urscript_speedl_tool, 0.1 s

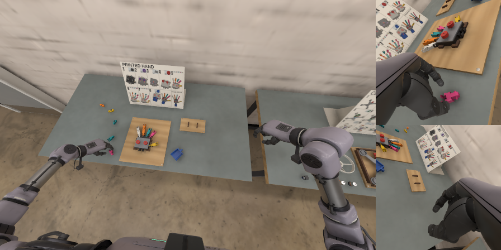R 329 544 167, 0 100 0, -62 0 78, 13, tips 15 27 124, 22 66 125, 5 44 74, -11 40 66, -27 38 59. L -509 798 162, 0 100 0, -73 0 -69, 18, tips 15 -24 124, 22 -69 126, 5 -44 74, -11 -40 66, -27 -38 60. Base. Camera 843, 0 92 39, 100 0 0

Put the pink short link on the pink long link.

speedl(in_tool([0.000, 0.000, 0.000, 0.00, 0.00, 0.00]), a=5) # right
rq_move(219) # right
set_thumb([0.000, 0.000, 0.000]) # right
set_index([0.000, 0.000, 0.000]) # right
set_middle([0.000, 0.000, 0.000]) # right
set_ring([0.000, 0.000, 0.000]) # right
set_little([0.000, 0.000, 0.000]) # right
speedl(in_tool([-0.002, -0.002, 0.074, 0.00, 0.00, 0.00]), a=5) # left
rq_move(216) # left
set_thumb([-0.001, -0.026, 0.000]) # left
set_index([-0.006, 0.030, 0.000]) # left
set_middle([0.000, 0.000, 0.000]) # left
set_ring([0.000, 0.000, 0.000]) # left
set_little([0.000, 0.000, 0.000]) # left
set_base([0.000, 0.000, 0.00])
